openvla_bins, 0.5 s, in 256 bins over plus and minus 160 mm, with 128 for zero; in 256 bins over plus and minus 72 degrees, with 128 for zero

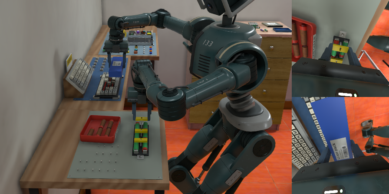R -141 -155 1765, -1 91 41, 100 1 0, 58. L -17 80 1435, -2 92 39, 100 2 0, 46. Base. Camera 711, 1 -91 -41

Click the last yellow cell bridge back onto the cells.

128 128 128 128 128 128 113 128 131 130 128 128 128 84 128 128 128
